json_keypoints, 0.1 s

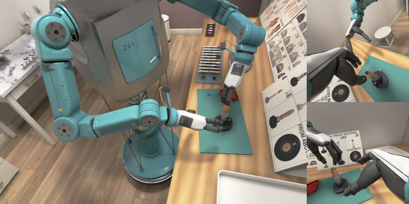R 438 1 168, 1 77 -64, 100 5 7, 95, tips 15 -9 124, 21 99 126, 4 103 125. L 449 128 183, 0 0 -100, -26 97 0, 39, tips 15 -19 124, 24 -74 125, 6 -74 125. Base. Camera 663 -383 719, -56 42 -71, 70 70 -14
{"right": {"points": [436.7, -91.6, 244.4, 380.2, -1.9, 164.0, 494.8, 3.6, 171.8], "thumb": [15.0, -9.2, 123.6], "index": [21.0, 98.6, 126.4], "middle": [4.1, 103.0, 125.5]}, "left": {"points": [449.4, 127.8, 303.1, 441.4, 156.6, 183.2, 456.8, 99.4, 183.0], "thumb": [15.3, -19.5, 124.0], "index": [23.8, -73.5, 125.1], "middle": [6.2, -73.9, 124.8]}, "base": [0.0, 0.0, 0.000]}

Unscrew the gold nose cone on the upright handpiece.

{"right": {"points": [439.3, -60.3, 188.0, 382.6, 37.9, 118.2, 497.6, 42.9, 127.5], "thumb": [15.0, -10.0, 123.9], "index": [21.2, 103.5, 125.1], "middle": [4.0, 102.9, 125.5]}, "left": {"points": [448.7, 128.3, 296.9, 440.8, 157.3, 177.0, 456.0, 100.0, 176.8], "thumb": [15.4, -19.1, 124.0], "index": [23.8, -73.8, 125.1], "middle": [6.5, -73.6, 124.8]}}
